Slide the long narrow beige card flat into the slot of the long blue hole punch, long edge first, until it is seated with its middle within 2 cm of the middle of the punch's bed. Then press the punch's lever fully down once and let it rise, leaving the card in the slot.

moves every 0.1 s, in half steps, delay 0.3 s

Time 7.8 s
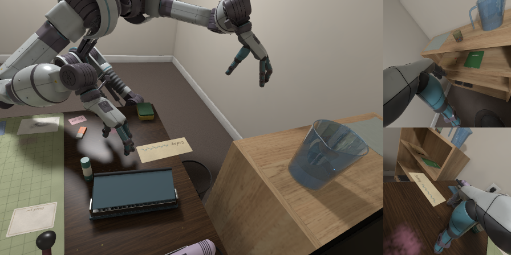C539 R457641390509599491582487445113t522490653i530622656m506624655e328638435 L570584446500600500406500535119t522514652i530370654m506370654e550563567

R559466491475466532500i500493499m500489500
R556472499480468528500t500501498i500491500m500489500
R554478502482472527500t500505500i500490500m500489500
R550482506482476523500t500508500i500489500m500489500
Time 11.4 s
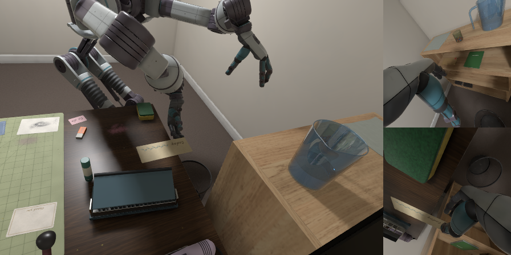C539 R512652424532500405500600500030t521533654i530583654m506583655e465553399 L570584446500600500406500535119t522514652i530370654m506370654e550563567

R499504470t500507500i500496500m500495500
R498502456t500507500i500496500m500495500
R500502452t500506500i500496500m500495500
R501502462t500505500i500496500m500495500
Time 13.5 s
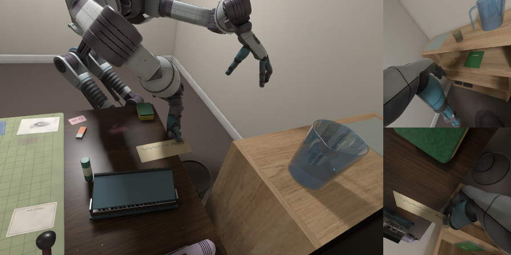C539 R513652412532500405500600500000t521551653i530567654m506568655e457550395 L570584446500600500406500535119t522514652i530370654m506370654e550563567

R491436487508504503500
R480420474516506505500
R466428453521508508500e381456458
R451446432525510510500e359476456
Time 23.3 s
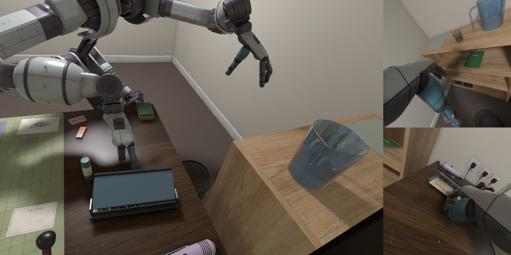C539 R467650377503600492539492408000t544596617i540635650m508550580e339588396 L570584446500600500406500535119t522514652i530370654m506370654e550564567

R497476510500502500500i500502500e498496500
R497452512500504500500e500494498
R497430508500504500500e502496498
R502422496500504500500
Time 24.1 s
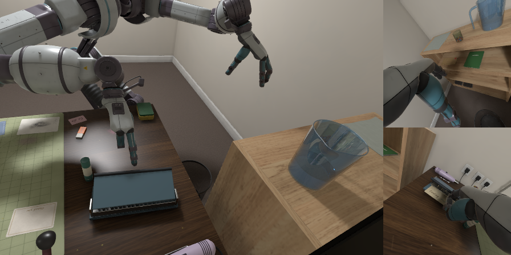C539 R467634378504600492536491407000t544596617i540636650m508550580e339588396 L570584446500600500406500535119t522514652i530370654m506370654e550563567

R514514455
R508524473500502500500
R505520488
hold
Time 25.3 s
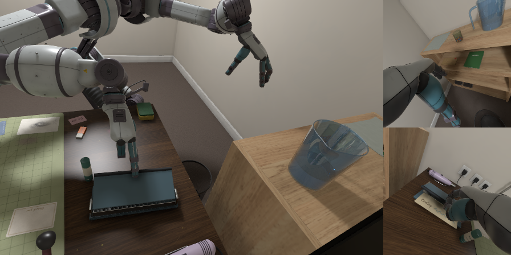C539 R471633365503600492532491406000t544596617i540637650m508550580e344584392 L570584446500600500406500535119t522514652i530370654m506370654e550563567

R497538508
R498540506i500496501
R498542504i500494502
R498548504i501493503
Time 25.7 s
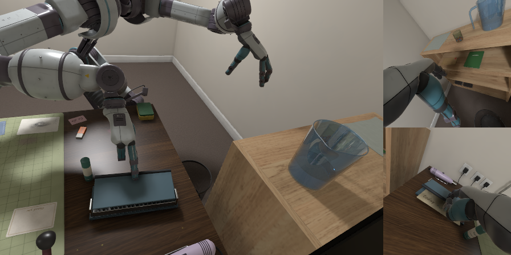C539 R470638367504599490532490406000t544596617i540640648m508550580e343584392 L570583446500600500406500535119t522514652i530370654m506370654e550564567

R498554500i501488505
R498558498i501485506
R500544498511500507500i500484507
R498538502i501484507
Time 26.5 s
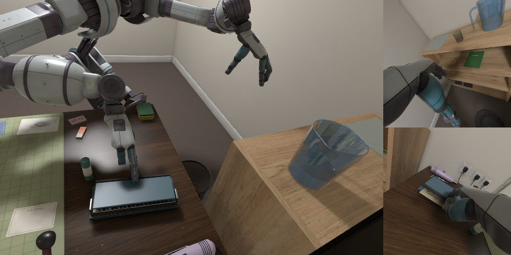C539 R470645368508599485531483406000t544596617i540646645m508550580e342585393 L570583447500600500406500535119t522514652i530370654m506370654e550564567

R501516492i500476509
R501500486i500475509
R501488486i500478507
R501484490i499480506
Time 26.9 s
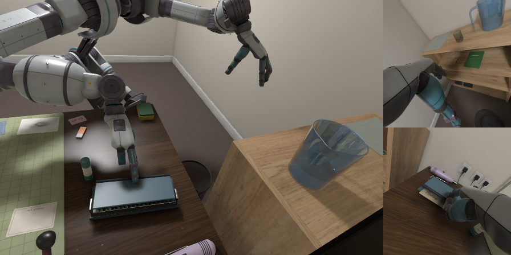C539 R470645368508599485531483406000t544596617i540644646m508550580e342585393 L570583447500600500406500535119t522514652i530370654m506370654e550564567

R501482492
R501482492e511486493
R501482492i498487503
R500480494i498488503
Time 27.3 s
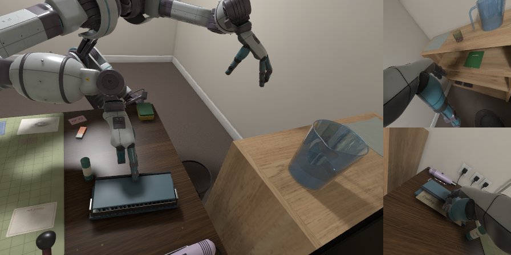C539 R471639365506599488531487406000t544596617i541633651m508550580e342585393 L570583446500600500406500535119t522514652i530370654m506370654e550564567

R500474498i498489503
R500468498i498494501
R498462502i499498500
R495454508i499501500
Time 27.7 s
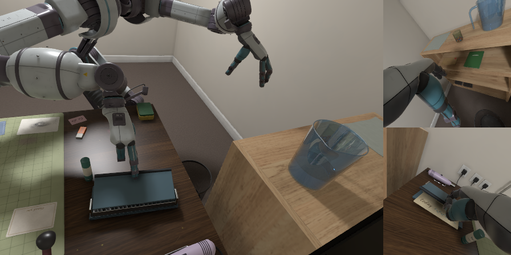C539 R471633363504599490532489406000t544596617i541625653m508550580e343584392 L570584446500600500406500535119t522514652i530370654m506370654e550563567

R488442521i500510497
R481436535i501512496
R474444550i501510497e487506507
R469456562i501506498
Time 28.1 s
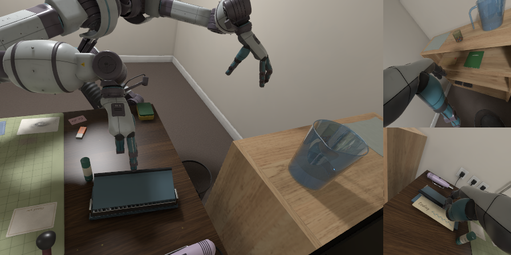C539 R470624364503600492532491406000t544596617i539624654m508550580e344584392 L570584446500600500406500535119t522514652i530370654m506370654e550563567

R462470569
R462480569
R471490554
R483496535
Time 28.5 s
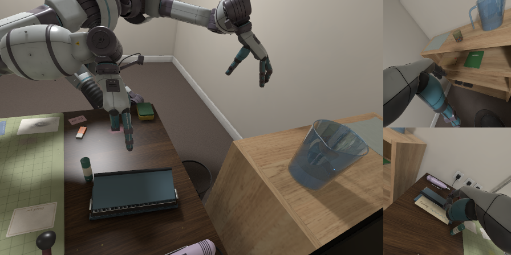C539 R464613376504600491532490406000t544596617i540636650m508550580e341587394 L570584446500600500406500535119t522514652i530370654m506370654e550564567

R493498515
hold
hold
hold
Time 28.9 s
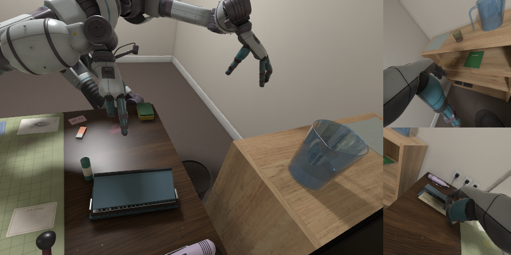C539 R459610386504600491532491406000t544596617i540636649m508550580e338591397 L570584446500600500406500535119t522514652i530370654m506370654e550564567

hold
hold
hold
hold
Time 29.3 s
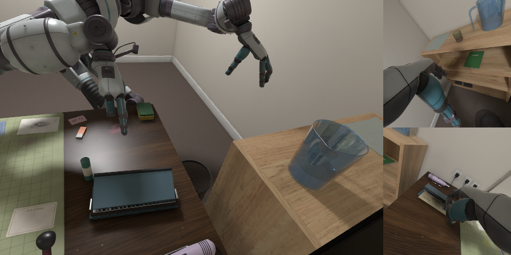C539 R458610386503600492532491406000t544596617i540636649m508550580e338591397 L570584446500600500406500535119t522514652i530370654m506370654e550564567

hold
hold
hold
hold
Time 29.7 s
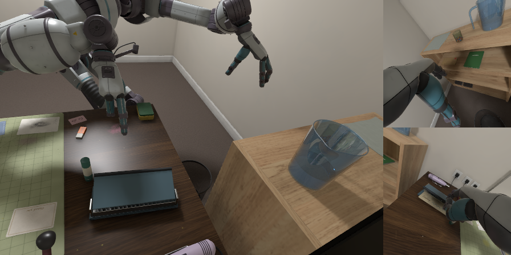C539 R458610386503600492532491406000t544596617i540636649m508550580e338591397 L570584446500600500406500535119t522514652i530370654m506370654e550564567

hold
hold
hold
hold
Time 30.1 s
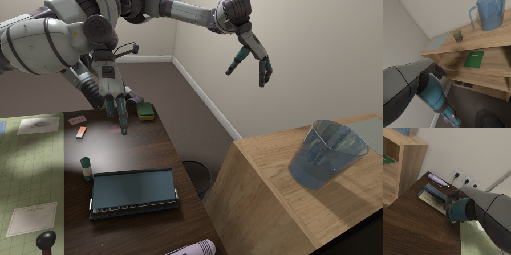C539 R458610386503600492532491406000t544596617i540636649m508550580e338591397 L570584446500600500406500535119t522514652i530370654m506370654e550564567

done
